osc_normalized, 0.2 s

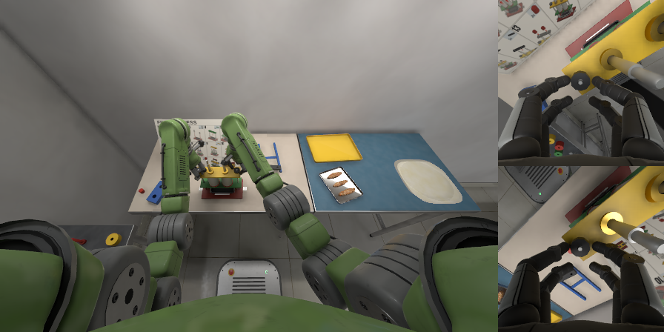R 532 44 1037, 0 0 -100, 59 80 0, 33, tips 19 -25 147, 18 25 147, -18 21 147, -18 -21 147. L 503 239 1038, 0 0 -100, -59 -80 0, 32, tips 19 24 146, 18 -24 147, -18 -21 147, -18 21 147. Base. Camera 105 1 1675, 56 0 -83, -1 -100 0

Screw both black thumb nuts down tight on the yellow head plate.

[0.001, -0.001, 0.003, -0.001, 0.003, 0.007, 0.62, 0.000, 0.007, 0.001, 0.000, -0.009, 0.001, 0.000, -0.007, -0.001, 0.000, 0.008, -0.001, 0.000, 0.001, 0.001, -0.002, -0.002, 0.012, 0.64, 0.000, -0.011, 0.000, 0.000, 0.013, 0.000, 0.000, 0.007, -0.002, 0.000, -0.006, -0.001, 0.000, 0.000, 0.000]
